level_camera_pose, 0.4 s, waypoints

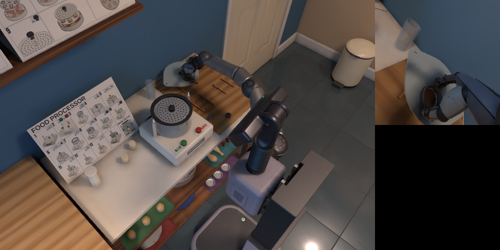R 7 1166 1213, 0 100 -1, -72 0 69, 52, tips 12 8 104, 20 69 105, 5 76 105, -8 34 48. Base. Camera 1257, 0 80 61, 100 0 0
R502791553500600499428500569052t500500500i500500500m500500500r500500500 B500500500

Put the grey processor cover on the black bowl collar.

R500768537500600500427500568033t502528494i499488498m500480496r500501499
